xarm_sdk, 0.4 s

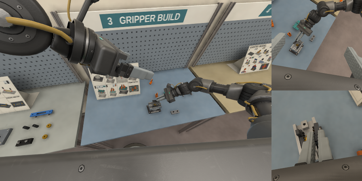R 488 -206 984, 2 76 -64, 100 -2 0, 7. L 335 -17 1449, 32 -74 -59, -88 -47 12, 110. Base. Camera 124 -5 1612, 59 -4 -80, -6 -100 0
right.set_servo_cartesian([487.5, -205.9, 983.6, 179.7, -49.9, 89.0])
right.set_gripper_position(55)
left.set_servo_cartesian([335.0, -17.2, 1449.1, 168.9, -53.2, -53.0])
left.set_gripper_position(850)
base.move(0.0, 0.0, 0.0)

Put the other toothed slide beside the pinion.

right.set_servo_cartesian([483.3, -200.4, 977.6, 179.7, -50.0, 97.7])
right.set_gripper_position(1)
left.set_servo_cartesian([335.0, -16.9, 1449.1, 168.9, -53.2, -53.0])
base.move(-0.1, 0.0, 0.0)
